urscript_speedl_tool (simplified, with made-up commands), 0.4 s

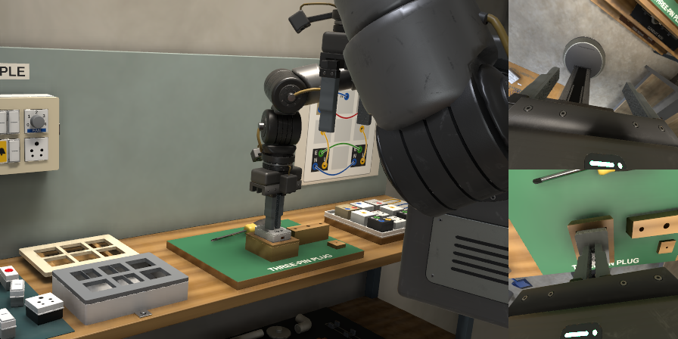R 68 400 1272, 0 100 0, 72 0 69, 8. L 141 116 884, 0 100 0, 56 0 83, 110. Camera 1344, 2 22 98, 100 -7 0

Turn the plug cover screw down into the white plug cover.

right: speedl(in_tool([0.000, 0.000, 0.001, -0.01, 0.00, 0.34]), a=5)
right: rq_move(255)
left: speedl(in_tool([0.000, 0.000, 0.000, 0.00, 0.00, 0.00]), a=5)
left: rq_move(0)
